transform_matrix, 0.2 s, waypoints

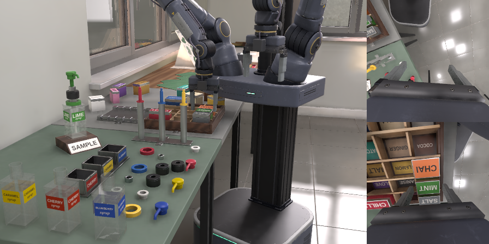R 307 -69 81, 0 0 -100, -42 91 0, 76. L 409 238 259, 0 0 -100, 0 100 0, 110. Base. Camera 1537 862 495, -73 -62 -29, -64 77 0
right matrix: -0.909 -0.417 -0.003 0.307 -0.417 0.909 0.001 -0.069 0.002 0.002 -1.000 0.081; gripper: 0.076
left matrix: -1.000 0.000 -0.002 0.409 0.000 1.000 -0.001 0.238 0.002 -0.001 -1.000 0.259; gripper: 0.110
base: 0.000 0.000 0.000

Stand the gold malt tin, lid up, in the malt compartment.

right matrix: -0.912 -0.409 0.000 0.306 -0.409 0.912 -0.002 -0.098 0.000 -0.002 -1.000 0.110; gripper: 0.059
left matrix: -1.000 0.000 -0.001 0.409 0.000 1.000 0.000 0.237 0.001 0.000 -1.000 0.259
